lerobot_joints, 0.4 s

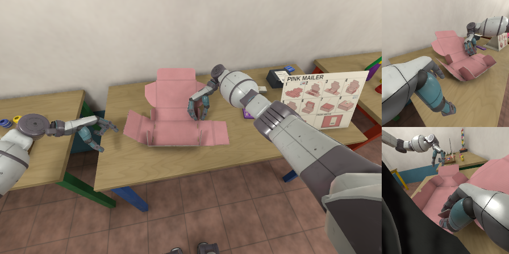R joints 60 19 -47 40 96 -100 -55, 662 -145 838, -67 11 -73, 17 99 0, 16, tips 22 38 154, 30 73 155, 6 75 154. L joints 22 56 -25 98 97 -56 -11, 561 296 893, -27 -50 -82, -88 48 0, 60, tips 22 -3 154, 22 -112 155, 9 -54 93. Torso joints 561. Base. Head -9 54. Camera 110 -12 1532, 58 -9 -81, -16 -99 0
{"right_j1.pos": 59.6, "right_j2.pos": 19.0, "right_j3.pos": -46.6, "right_j4.pos": 39.8, "right_j5.pos": 96.0, "right_j6.pos": -99.7, "right_j7.pos": -55.3, "right_grip.pos": 13, "right_thumb_x.pos": 21.7, "right_thumb_y.pos": 38.0, "right_thumb_z.pos": 153.5, "right_index_x.pos": 29.8, "right_index_y.pos": 73.4, "right_index_z.pos": 154.9, "right_middle_x.pos": 6.0, "right_middle_y.pos": 74.7, "right_middle_z.pos": 154.4, "left_j1.pos": 21.9, "left_j2.pos": 56.2, "left_j3.pos": -25.0, "left_j4.pos": 97.7, "left_j5.pos": 97.2, "left_j6.pos": -55.7, "left_j7.pos": -11.0, "left_grip.pos": 51, "left_thumb_x.pos": 21.5, "left_thumb_y.pos": -2.7, "left_thumb_z.pos": 153.7, "left_index_x.pos": 21.7, "left_index_y.pos": -112.5, "left_index_z.pos": 155.0, "left_middle_x.pos": 8.5, "left_middle_y.pos": -54.3, "left_middle_z.pos": 92.7, "t1.pos": 561.3, "forward.pos": 0.0, "left.pos": 0.0, "turn_left.pos": 0.0, "pan.pos": -9.3, "tilt.pos": 54.2}

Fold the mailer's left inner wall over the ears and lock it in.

{"right_j1.pos": 59.6, "right_j2.pos": 18.9, "right_j3.pos": -46.6, "right_j4.pos": 39.7, "right_j5.pos": 96.0, "right_j6.pos": -99.7, "right_j7.pos": -55.2, "right_grip.pos": 0, "right_thumb_x.pos": 21.8, "right_thumb_y.pos": 46.2, "right_thumb_z.pos": 153.5, "right_index_x.pos": 29.8, "right_index_y.pos": 64.6, "right_index_z.pos": 155.0, "right_middle_x.pos": 6.0, "right_middle_y.pos": 66.6, "right_middle_z.pos": 154.5, "left_j1.pos": 21.8, "left_j2.pos": 56.2, "left_j3.pos": -25.0, "left_j4.pos": 97.6, "left_j5.pos": 97.2, "left_j6.pos": -55.6, "left_j7.pos": -11.0, "left_grip.pos": 50, "left_thumb_x.pos": 21.4, "left_thumb_y.pos": -2.8, "left_thumb_z.pos": 153.7, "left_index_x.pos": 21.7, "left_index_y.pos": -112.4, "left_index_z.pos": 155.0, "left_middle_x.pos": 8.3, "left_middle_y.pos": -54.1, "left_middle_z.pos": 92.2, "t1.pos": 561.3, "forward.pos": 0.1, "left.pos": 0.1, "turn_left.pos": 0.0, "pan.pos": -9.3, "tilt.pos": 54.2}
